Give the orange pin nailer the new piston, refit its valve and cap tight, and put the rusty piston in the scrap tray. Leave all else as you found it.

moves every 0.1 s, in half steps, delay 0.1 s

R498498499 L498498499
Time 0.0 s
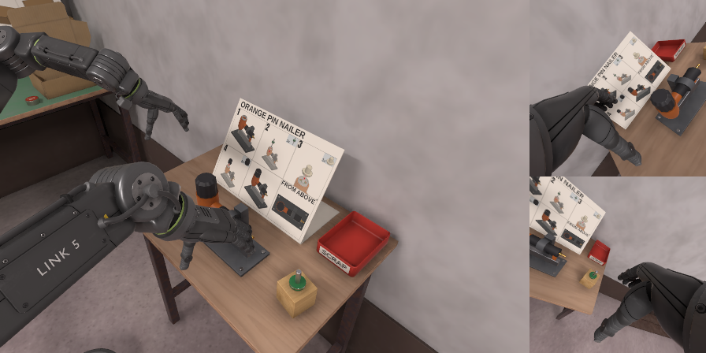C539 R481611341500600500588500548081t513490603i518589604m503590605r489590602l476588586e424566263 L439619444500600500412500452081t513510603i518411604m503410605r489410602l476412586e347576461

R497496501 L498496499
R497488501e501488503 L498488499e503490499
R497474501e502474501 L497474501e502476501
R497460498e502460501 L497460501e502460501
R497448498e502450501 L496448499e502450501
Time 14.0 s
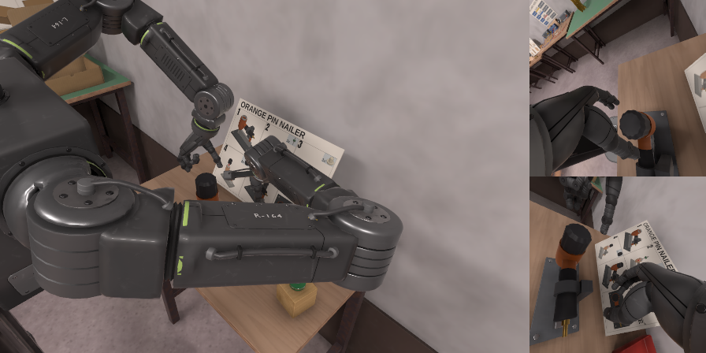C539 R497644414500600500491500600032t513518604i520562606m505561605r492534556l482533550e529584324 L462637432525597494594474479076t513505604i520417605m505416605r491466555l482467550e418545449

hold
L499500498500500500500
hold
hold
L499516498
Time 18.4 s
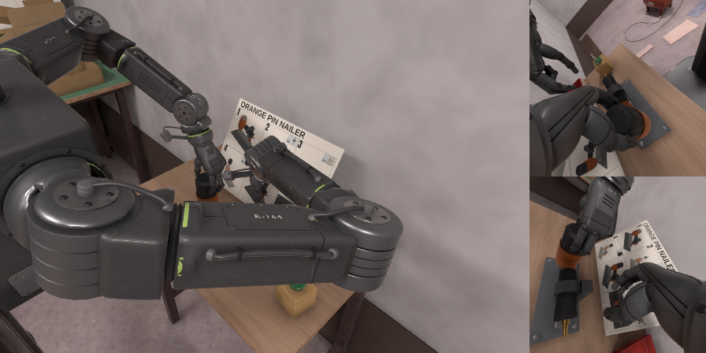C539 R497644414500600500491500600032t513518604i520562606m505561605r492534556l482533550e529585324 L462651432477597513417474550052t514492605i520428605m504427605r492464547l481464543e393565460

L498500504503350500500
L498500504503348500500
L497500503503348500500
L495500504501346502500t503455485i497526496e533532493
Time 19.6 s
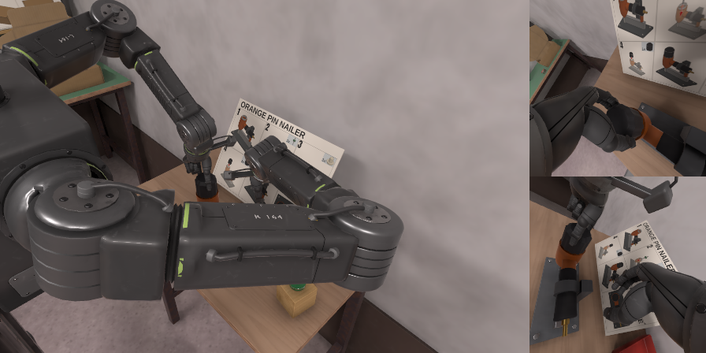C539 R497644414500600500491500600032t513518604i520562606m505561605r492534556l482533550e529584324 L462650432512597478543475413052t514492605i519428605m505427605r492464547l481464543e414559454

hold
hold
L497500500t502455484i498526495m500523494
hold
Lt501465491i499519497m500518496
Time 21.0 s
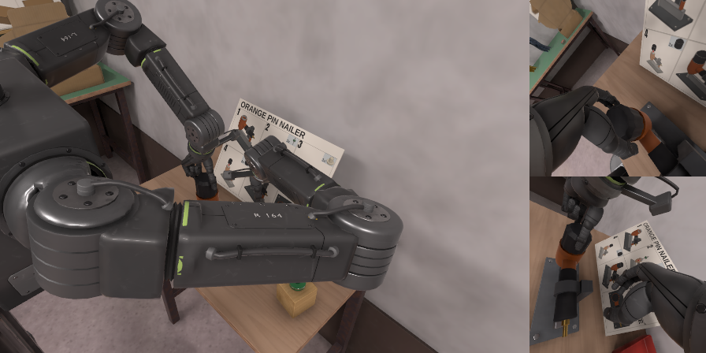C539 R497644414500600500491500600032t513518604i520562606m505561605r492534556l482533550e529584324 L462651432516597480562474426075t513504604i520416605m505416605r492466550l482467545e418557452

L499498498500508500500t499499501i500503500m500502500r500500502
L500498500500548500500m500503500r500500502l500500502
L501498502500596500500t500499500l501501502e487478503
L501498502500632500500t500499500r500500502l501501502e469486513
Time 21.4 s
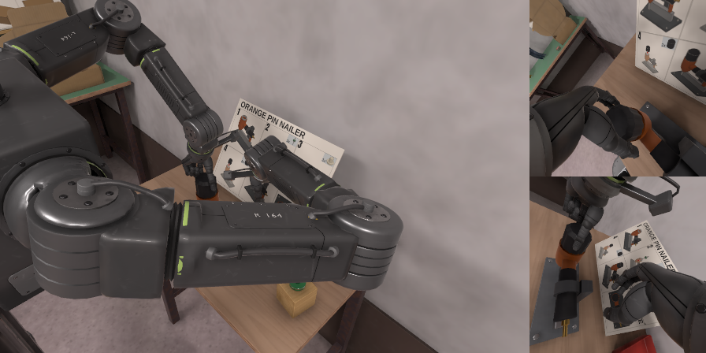C539 R497644414500600500491500600032t513518604i520562606m505561605r492534556l482533550e529584324 L462651432511597476542474413071t512503605i520419605m505419605r492466553l482467548e417556452

L502498499500646500500m500501500r500500502e448504526
L502500496499648498500e420542539
L502500496499650498500r500500501l500499501e405556542
L500500497499650498500e398558538
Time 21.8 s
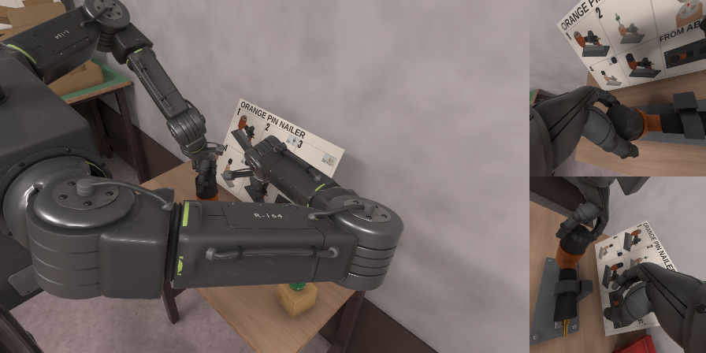C539 R497644414500600500491500600032t513518604i520562606m505561605r492534556l482533550e529584324 L463651432491596475470473408070t513502604i520419605m505419605r492466555l482468549e410557455

L500498500500650497500e417538523
L500500497500650497500e436520515
L500498494500648497500e457510508
L500498494499646498500
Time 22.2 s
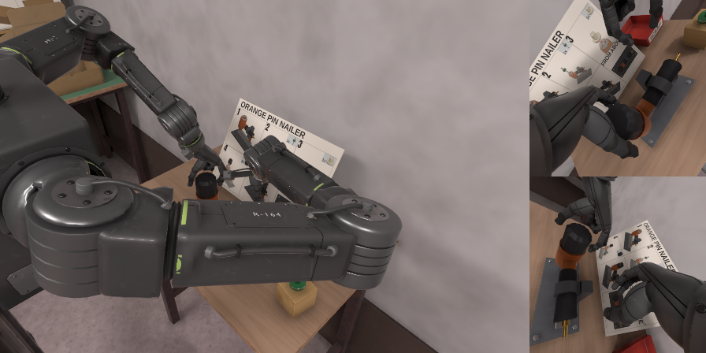C539 R497644414500600500491500600032t513518604i520562606m505561605r492534556l482533550e529584324 L462651432474596491410473466070t513502604i520419605m505419605r492466555l482467550e396564460

L499498496497644497500e502486499
L500498497497642497500e509504498
L499498496497642497500
L498498494497644500500
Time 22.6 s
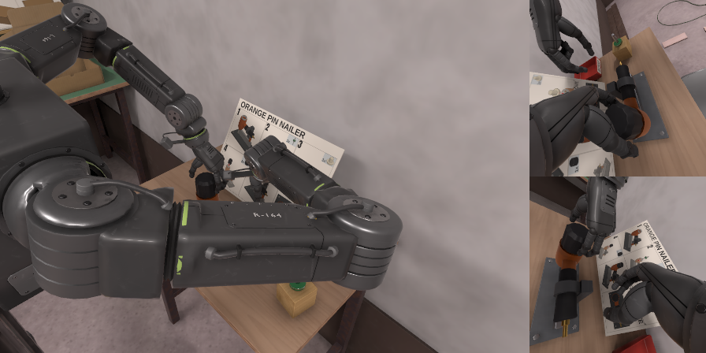C539 R497644414500600500491500600032t513518604i520562606m505561605r492534556l482533550e530585324 L462651432478596516421473555070t513502604i520419605m505419605r492466555l482467550e394564460

L495496494497648500500
L495498494497650500500
R497498497501500502500 L496498495497650500500e552522487
L495498497498650501500e564506482
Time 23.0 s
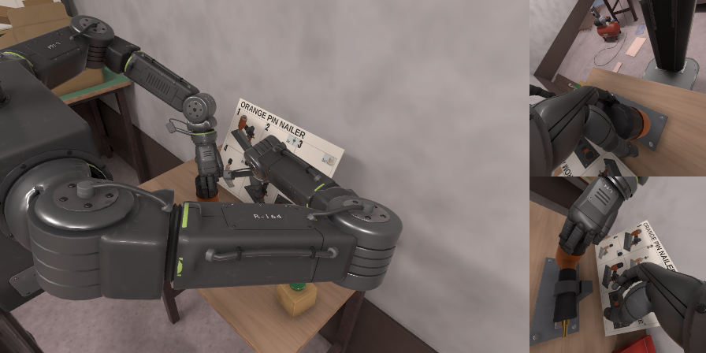C539 R497644414500600500491500600032t513518604i520562606m505561605r492534556l482533550e530584324 L462651432498596526492473596070t513502604i520419605m505419605r492466555l482467550e399570459

L495498497498650501500
R500500497 L496498498498650501500e570480477
L496500501501648502500t500498500i500502500m500502500e573462472
L497498503501610502500t500493500i500508500m500508500e562452474
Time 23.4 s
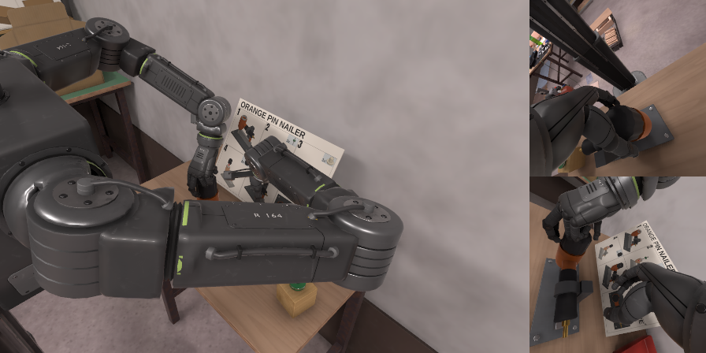C539 R497644414500600501491499600032t513518604i520562606m505561605r492534556l482533550e530584324 L462651432520597517570474567069t513502604i520420605m505420605r492466555l482467550e410567456

L496498501501562502500t500488500i500513500m500512500
L497498500t500498500i500501500m500501500
Lt500494500i500502500m500502500r500500499l500500499
Lt500487500i500506500m500505499r500500497l500500498
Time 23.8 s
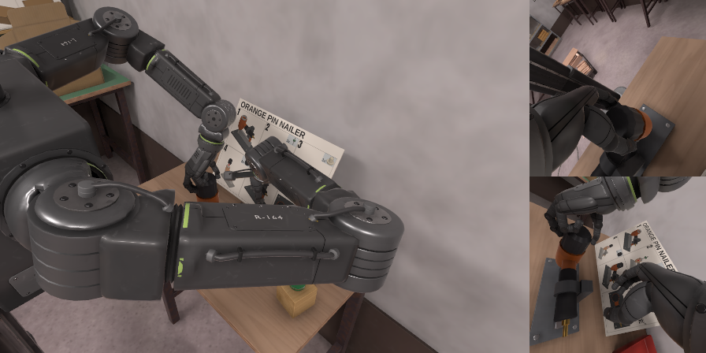C539 R497644414500600501491499600032t513518604i520562606m505561605r492534556l482533550e530584324 L462651432523597512585474545058t513496605i520426605m505426605r492466555l482467550e414563454

L497498500500496500500t501482499i500509500m500509499
L499498498502460499500r500500498l501500498
L499498496502412499500t501482498i499511500m500510499r500500498l501500498e478508511
L502498496502372499500r500500498
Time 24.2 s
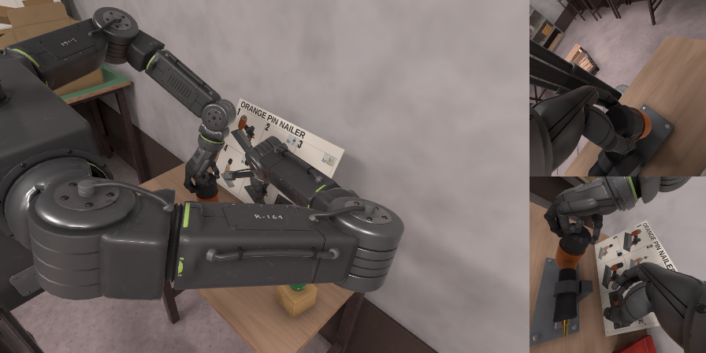C539 R497644414500600501491499600032t513518604i520562606m505561605r492534556l482533550e530584324 L462651432521597515579474555054t512493605i520427605m505426605r492466552l482467548e414563454

L502498496500356500500r500500498l500500498e459498517
L503498497500350500500t502482498r500500498l500500498
L503498497500350500500e445496518
L503498500502350499500r500499498l500500498e438504519
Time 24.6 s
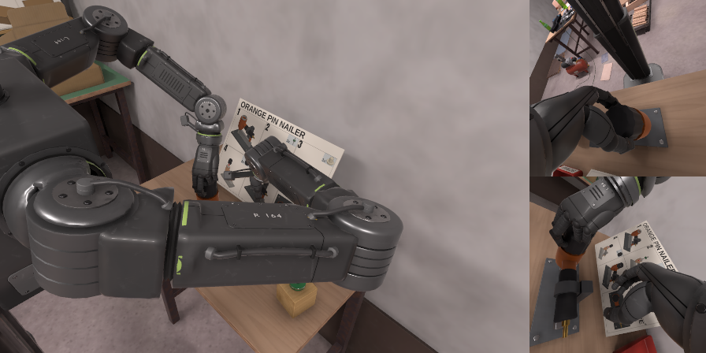C539 R497644414500600501491499600032t513518604i520562606m505561605r492534556l482533550e529584324 L462650432502597526512474596054t512493605i520427605m505427605r492466550l482467545e407563457

L501500502502350499500e436510518
L501500502502350499500e439512515
L501500502502350499500e451512510
L500500503502350499500m500511499r499499499l500499499
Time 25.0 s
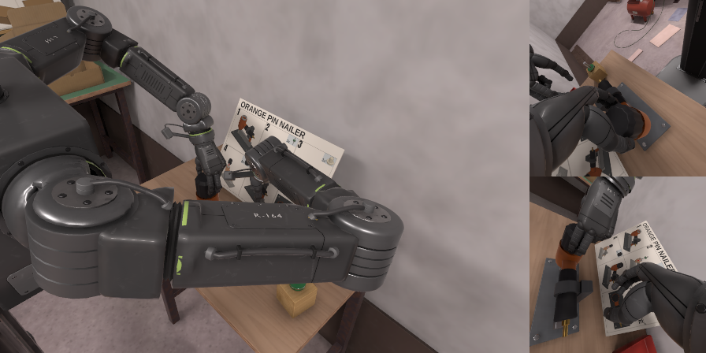C539 R497644414500600501491499600032t513518604i520562606m505561605r492534556l482533550e529584324 L462650432479596516426473561054t512493604i520426605m505426605r492465548l482467544e395564460

L500498503502350499500
L498498504502350499500
L498500504502348499500
L497500503503348500500e517540496
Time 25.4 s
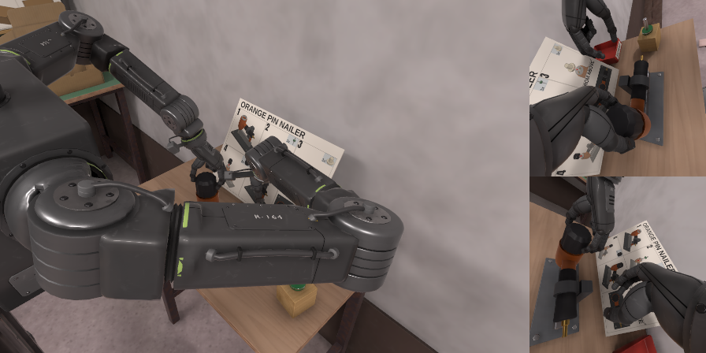C539 R497644414500600501491499600032t513518604i520562606m505561605r492534556l482533550e530584324 L462650432474596497404473492054t513493605i520426605m506427605r491464547l482466543e391566461

L497500503503348500500e536530493
L496500501504348502500e562504489
L494500500501350502500e585470482
Re500498503 L494500500503350503500e607430471
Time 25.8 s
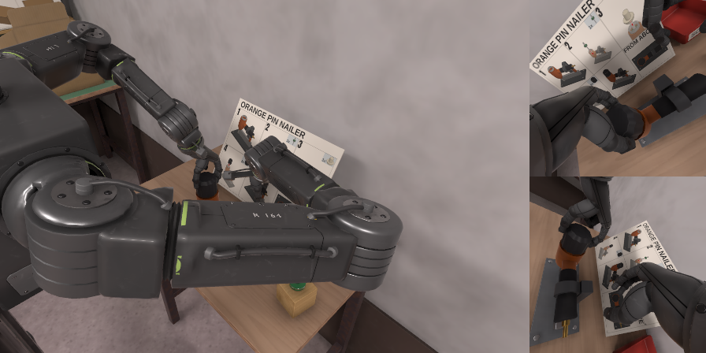C539 R497644414500600501491499600032t513518604i520562606m505561605r492534556l482533550e529584324 L462650432489596476456474414054t513493604i520427605m506427605r491464547l482466543e398570460

L494498500501350504500e612418462
L493498498501350504500e604428456
L493498498501352502500e574454463
L493498498501388502500
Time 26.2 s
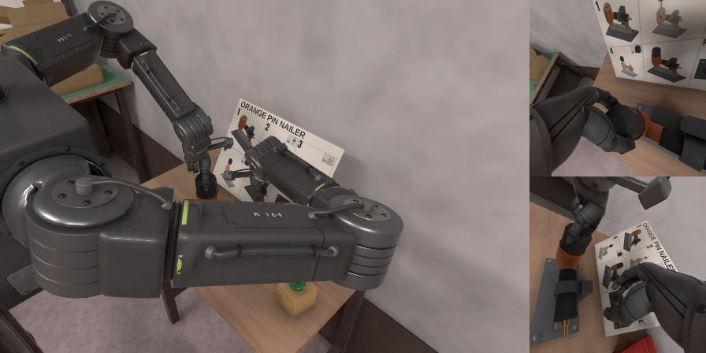C539 R497644414500600501491499600032t513518604i520562606m505561605r492534556l482533550e529584324 L462650432511596476539474412054t512493604i520427605m506427605r491464547l482466543e415558453

hold
hold
L497500500498494501500t503482499m499510499r500499499l500499500
hold
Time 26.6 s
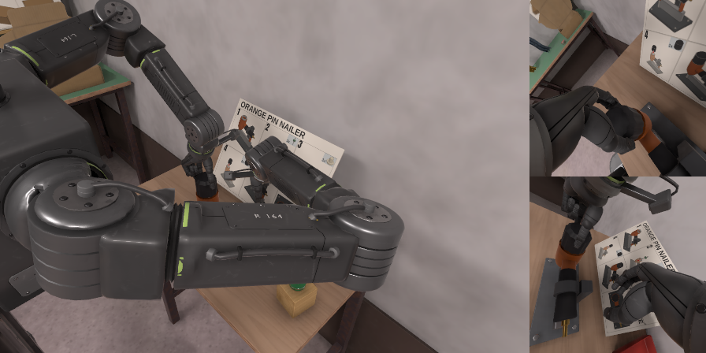C539 R497644414500600501491499600032t513518604i520562606m505561605r492534556l482533550e530584324 L462650432516597481562475426054t513494604i520427606m505428605r491464547l482466543e417558452

hold
Lt501488500i499506500m500505500
Lt500498500i500501500m500501500
Lt500501500i500499500m500499500
Lt500501500i500498500m500498500
Lt500501500i500498500m500498500
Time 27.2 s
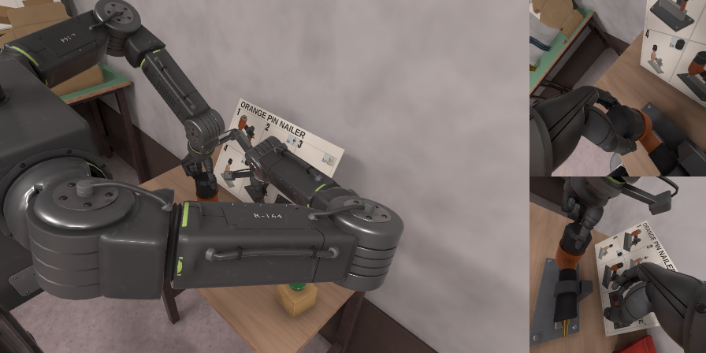C539 R497644414500600501491499600032t513518604i520562606m505561605r492534556l482533550e530584324 L462650432516597480562474426058t513497605i520426605m505426605r491464547l482465543e417558452

Lt500502500i500497500m500497500
Lt500506500i500494500m500494500r500500501l500500501
Lr500502505l501502503
L499498498t500503500r500501503l500501503
Lm501499500r500501505l501501505
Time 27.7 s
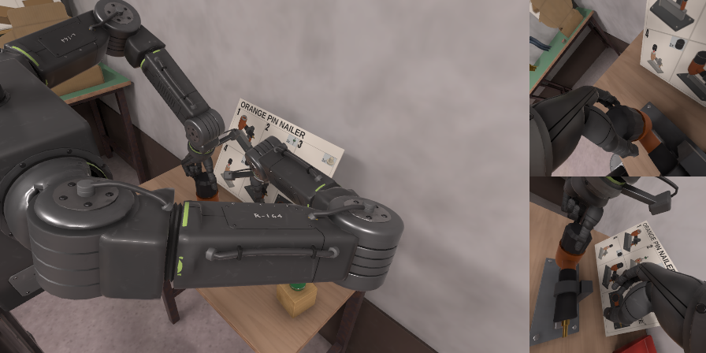C539 R497644414500600501491499600032t513518604i520562606m505561605r492534556l482533550e530584324 L462650432516597480562474426070t513502605i520420606m505420605r492465550l482466545e417558452

L499498498500520500500r500500503
L500498500500564500500r500500503l501501503e497488500
L501500502500610500500
L502500499500638500500r500500501l500500501
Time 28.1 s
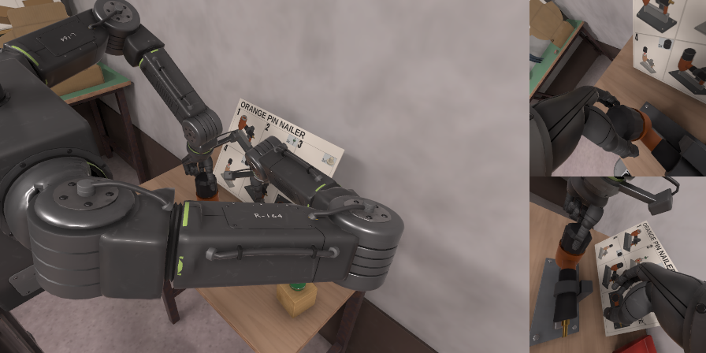C539 R497644414500600501491499600032t513518604i520562606m505561605r492534556l482533550e530584324 L462650432509597476537474411070t513502605i520419606m506420605r492465554l482467549e416556452

L500500497499648498500e447506524
L502498496499650498500r500501501e415542539
L500498497499650498500e395566543
L502498499500650497500e404558532
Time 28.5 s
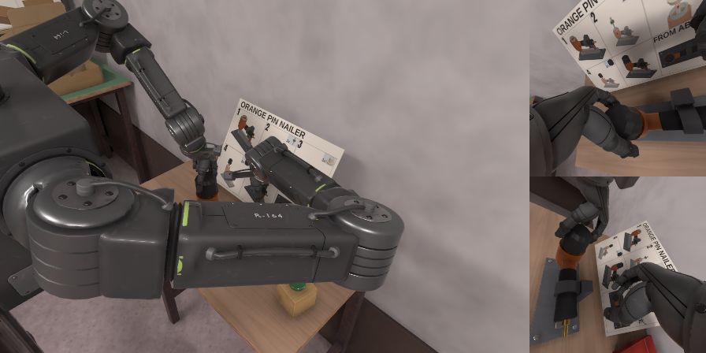C539 R497644414500600501491499600032t513518604i520562606m505561605r492534556l482533550e530584324 L462650432487596476454473415070t513502605i520419606m506420605r492466555l482467550e404560458

L499498498500650497500r500500501e425530520
L499498496500650497500e444516511
L500498494499650498500e466502506
L500498494499650498500e481502503
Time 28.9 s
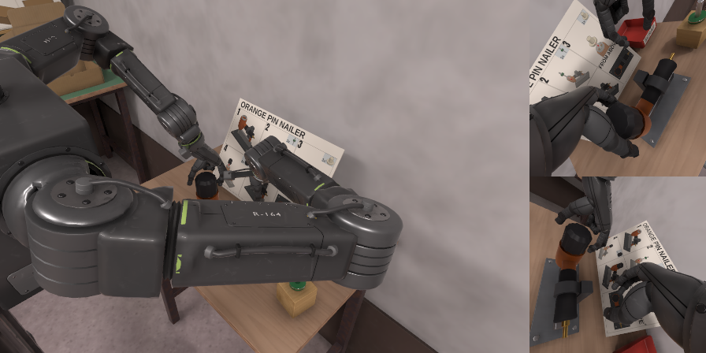C539 R497644414500600501491499600032t513518604i520562606m505561605r492534556l482533550e530584324 L462650432474596493408473472070t513502605i520419606m506420605r492466556l482467550e395564460

L500498494497650497500
L499498496497648497500
L499498496497648497500
L498498494497650500500
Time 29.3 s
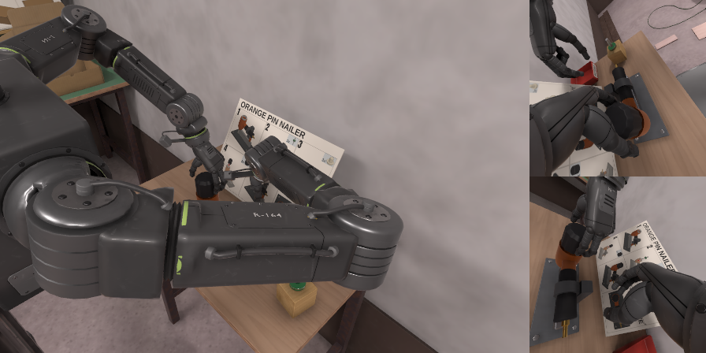C539 R497644414500600501491499600032t513518604i520562606m505561605r492534556l482533550e530584324 L462650433480596518427473562070t513502605i520419606m506420605r492466556l482467550e394564460

L498498494497650500500e540532492
L496498495497652500500
L496498495497650500500e554516486
L495498497498650501500e561502482
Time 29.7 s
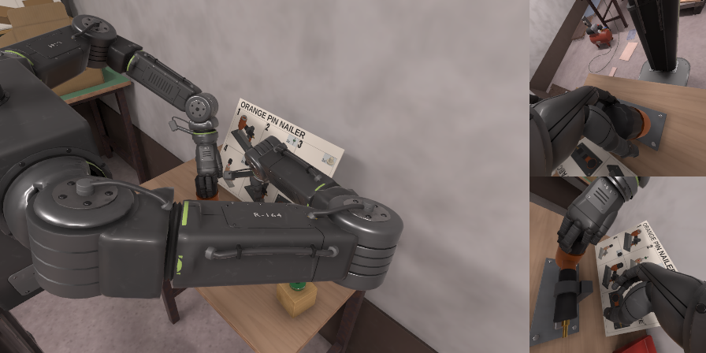C539 R497644414500600501491499600032t513518604i520562606m505561605r492534556l482533550e530584324 L462650432501596526503474596070t513502605i520419606m506420605r492466556l482467550e401569459

L493498498498650501500e564492479
L494498500501650502500e569474475
Re500496503 L496498501501632502500t500496500i500504500m500504500e564464474
L498498501501586502500t500490500i500509500m500510500
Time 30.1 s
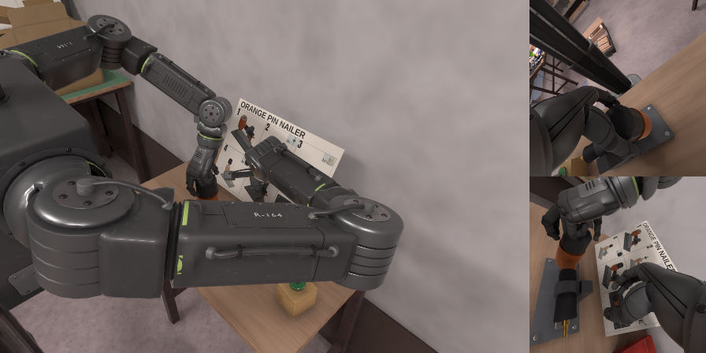C539 R497644414500600501491499600032t513518604i520562606m505561605r492534556l482533550e530583324 L462650432521597516576474560068t513501605i520420606m506421605r492466556l482467550e411565455

L498498501501542502500t500489500i500511500m500512500
Lt500498500i501500500m500501500
Lt500495500i500501500m500502499r500500499l500500499
Lt500487500i500505500m500505499r500500497l500500498
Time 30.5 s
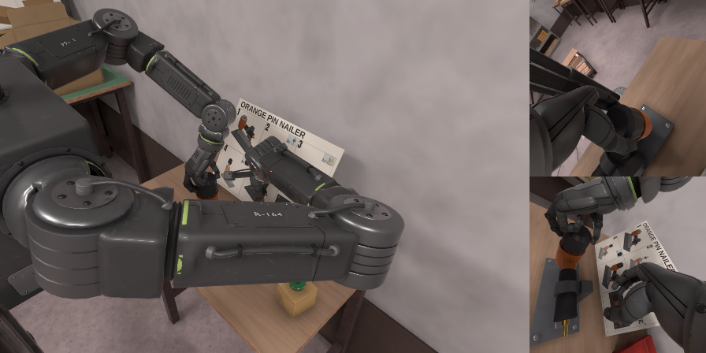C539 R497644414500600501491499600032t513518604i520562606m505561605r492534556l482533550e530583324 L462650432523597512586474545058t513496605i520425606m505426606r492466556l482467550e414564454

L499498498500480500500t500483499i499508500m500508499
L499498496500434500500t500485499m500509499r500500498l501500498e487502506
L499498496502390499500t501483498i499510499m500512498r500500498l501499498
L502498496502362499500r500500498e459498517
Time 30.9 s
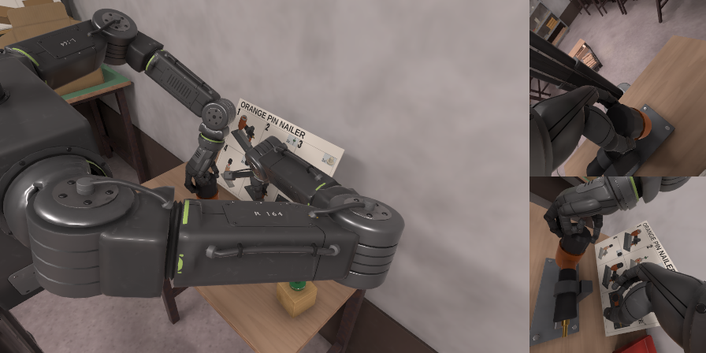C539 R497644414500600501491499600032t513518604i520562606m505561605r492534556l482533550e530583324 L462650432518597518568474569054t513493605i520427605m506426605r492466552l482467547e412564455

L502498496502352499500r500500498l500500498
L503498497500350500500
L504498499499350498500i499509500r500500498l500500498
L503498500500350497500e441500517
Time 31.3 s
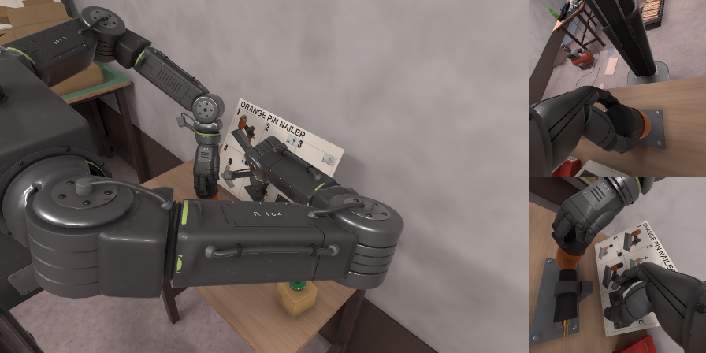C539 R497644414500600501491499600032t513518604i520562606m505561605r492534556l482533550e530583324 L462650432499596526501474596054t513493605i520427605m506426605r492466550l482467545e406563458

L501498502502350499500r500499498l500499498e439506515
L501498502502350499500e445508513
Re498506501 L503498503502350499500e454516508
L500498503502350499500
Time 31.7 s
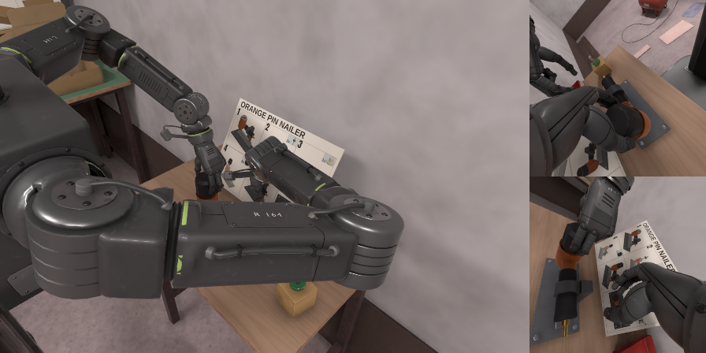C539 R497644414500600501491499600032t513518604i520562606m505561605r492534556l482533550e530583324 L462650432477596514420473553054t513493605i520427605m506426605r492465548l482465543e394564460

L500500503502348499500i499510500r500499499l500499500
L498498504502348499500
L498498504502348499500e506538498
L495498504504348499500e523532496
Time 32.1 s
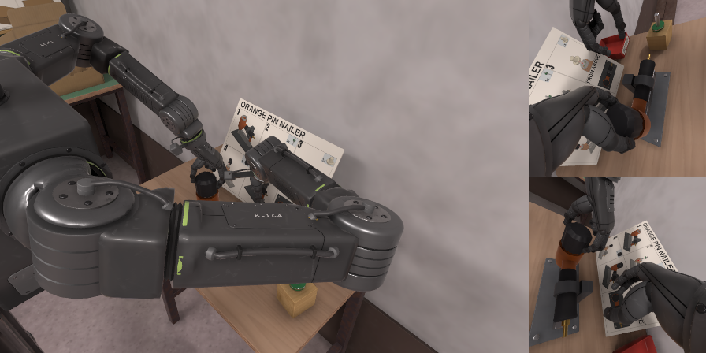C539 R497644414500600501491499600032t513518604i520562606m505561605r492534556l482533550e530584324 L462650432474596494406473481054t513493605i521427605m506426605r492464547l482465543e390568461

L495498504503350500500e548516491
L496500501503350500500e573482487
Re500498503 L494500500501350502500e597448478
L494498500501350502500e609422467
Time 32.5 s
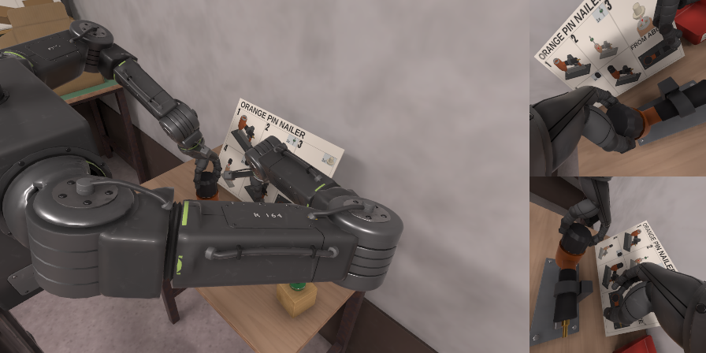C539 R497644414500600501491499600032t513518604i520562606m505561605r492534556l482533550e529584324 L462650432492596475466473410054t513493605i521427605m506426605r492464547l482465543e400569459

L493498501503350503500e604424461
L492498499501348504500e588438459
L493498498501368504500e569462464
L495498497500414503500
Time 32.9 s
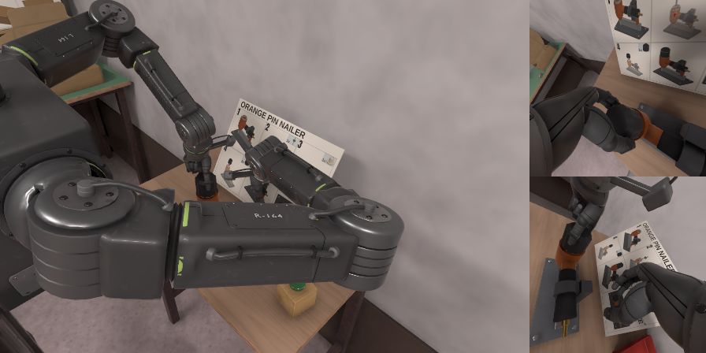C539 R497644414500600501491499600032t513518604i520562606m505561605r492534556l482533550e530584324 L462650432513597478548474416054t513493604i521427605m506427605r492464547l482465543e416558453

L496498498500460500500t502482498i498509500m499510499
hold
hold
hold
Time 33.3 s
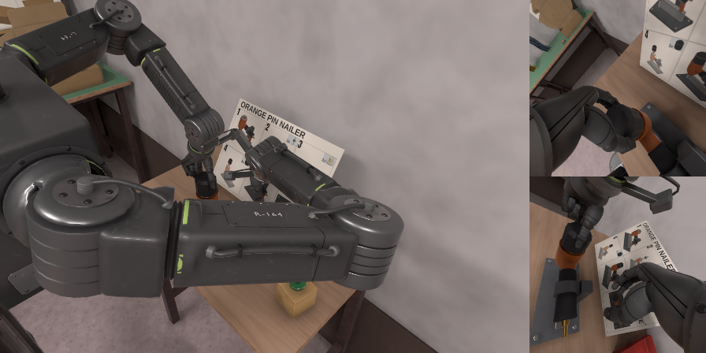C539 R497644414500600501491499600032t513518604i520562606m505561605r492534556l482533550e529584324 L462650432517597480562474426054t514493605i520427605m505427605r492464547l482465543e418557452

Lt501485499i499508500m500509499
Lt500494500i500503500m500504500
Lt500501500i500499500m500499500
Lt500501500
Lt500501500i500498500m500498500
Lt500502500i500498500m500498500
Lt500505500i500496500m500496500
Lt499507500i500495500m500495500r500501504l500500502
Lt499505500r500501503l500502504
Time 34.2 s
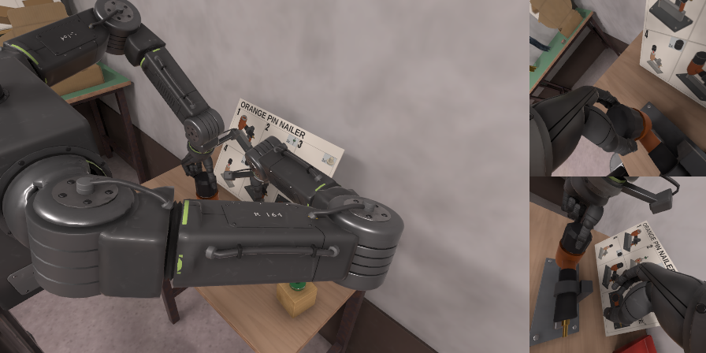C539 R497644414500600501491499600032t513518604i520562606m505561605r492534556l482533550e529584324 L462650432517597480562474426064t514499605i520422605m505422605r492464548l482465543e418557452

Lt499502500r500502503l501502505
L499498498500502500500r500501504
L500498500500540500500l500500501e499488498
L501500502500588500500r500499503l500500501
